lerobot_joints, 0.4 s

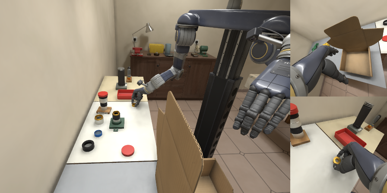R joints -53 -24 36 111 -29 -89 121, 353 -325 818, 37 -3 -93, -7 -100 0, 14, tips 15 26 125, 15 66 126, 6 43 74, -10 40 66, -21 39 59. L joints 68 75 -52 109 66 -98 26, 464 322 1145, 0 0 -100, -100 0 0, 96, tips 15 12 123, 21 -106 124, 4 -106 125, -13 -107 122, -28 -104 102. Torso joints 627. Base. Camera 846 393 1342, -56 -68 -47, -79 61 5
{"right_j1.pos": -52.8, "right_j2.pos": -23.6, "right_j3.pos": 35.8, "right_j4.pos": 110.8, "right_j5.pos": -28.5, "right_j6.pos": -89.3, "right_j7.pos": 120.6, "right_grip.pos": 15, "right_thumb_x.pos": 14.9, "right_thumb_y.pos": 25.6, "right_thumb_z.pos": 124.8, "right_index_x.pos": 15.3, "right_index_y.pos": 66.4, "right_index_z.pos": 126.0, "right_middle_x.pos": 6.5, "right_middle_y.pos": 43.2, "right_middle_z.pos": 73.9, "right_ring_x.pos": -9.6, "right_ring_y.pos": 39.9, "right_ring_z.pos": 66.1, "right_little_x.pos": -21.5, "right_little_y.pos": 39.5, "right_little_z.pos": 59.1, "left_j1.pos": 68.2, "left_j2.pos": 74.9, "left_j3.pos": -52.0, "left_j4.pos": 109.1, "left_j5.pos": 66.2, "left_j6.pos": -98.0, "left_j7.pos": 25.8, "left_grip.pos": 100, "left_thumb_x.pos": 15.1, "left_thumb_y.pos": 12.0, "left_thumb_z.pos": 123.1, "left_index_x.pos": 21.1, "left_index_y.pos": -105.7, "left_index_z.pos": 124.2, "left_middle_x.pos": 4.0, "left_middle_y.pos": -106.2, "left_middle_z.pos": 125.3, "left_ring_x.pos": -12.5, "left_ring_y.pos": -106.9, "left_ring_z.pos": 121.5, "left_little_x.pos": -28.1, "left_little_y.pos": -104.4, "left_little_z.pos": 102.2, "t1.pos": 627.5, "forward.pos": 0.0, "left.pos": 0.0, "turn_left.pos": 0.0}

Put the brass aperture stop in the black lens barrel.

{"right_j1.pos": -54.8, "right_j2.pos": -13.1, "right_j3.pos": 41.3, "right_j4.pos": 112.8, "right_j5.pos": -33.1, "right_j6.pos": -92.2, "right_j7.pos": 110.3, "right_grip.pos": 0, "right_thumb_x.pos": 15.7, "right_thumb_y.pos": 32.9, "right_thumb_z.pos": 122.2, "right_index_x.pos": 16.4, "right_index_y.pos": 54.5, "right_index_z.pos": 122.3, "right_middle_x.pos": 6.5, "right_middle_y.pos": 43.2, "right_middle_z.pos": 69.1, "right_ring_x.pos": -9.5, "right_ring_y.pos": 39.9, "right_ring_z.pos": 60.8, "right_little_x.pos": -20.5, "right_little_y.pos": 40.5, "right_little_z.pos": 55.6, "left_j1.pos": 68.1, "left_j2.pos": 74.8, "left_j3.pos": -52.0, "left_j4.pos": 109.0, "left_j5.pos": 66.2, "left_j6.pos": -97.9, "left_j7.pos": 25.7, "left_grip.pos": 100, "left_thumb_x.pos": 15.1, "left_thumb_y.pos": 12.0, "left_thumb_z.pos": 123.1, "left_index_x.pos": 21.1, "left_index_y.pos": -105.6, "left_index_z.pos": 124.2, "left_middle_x.pos": 4.0, "left_middle_y.pos": -106.2, "left_middle_z.pos": 125.3, "left_ring_x.pos": -12.5, "left_ring_y.pos": -106.9, "left_ring_z.pos": 121.5, "left_little_x.pos": -28.1, "left_little_y.pos": -104.4, "left_little_z.pos": 102.2, "t1.pos": 627.5, "forward.pos": 0.2, "left.pos": 0.0, "turn_left.pos": 0.0}
